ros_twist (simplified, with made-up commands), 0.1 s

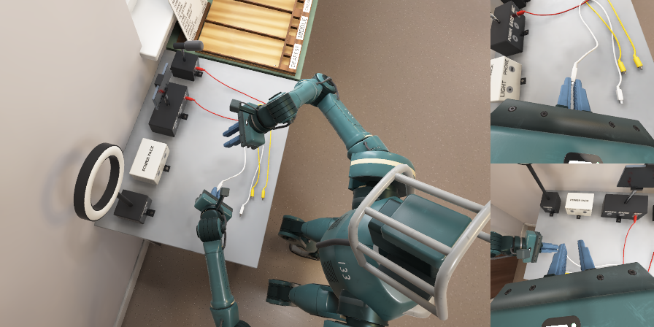R 474 -218 1110, 58 21 -78, 34 -94 0, 22. L 487 -110 903, 13 -68 -72, -88 26 -40, 7. Base. Camera 381 148 1985, 3 -33 -94, -97 -24 5

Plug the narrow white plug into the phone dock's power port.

right_twist: {linear: {x: 0.000, y: 0.000, z: 0.000}, angular: {x: 0.00, y: 0.00, z: 0.00}}
right_gripper: {position: 0.022}
left_twist: {linear: {x: 0.078, y: -0.058, z: 0.057}, angular: {x: -0.29, y: -0.51, z: -0.38}}
left_gripper: {position: 0.000}
cmd_vel: {linear: {x: 0.000, y: 0.000}, angular: {z: 0.00}}
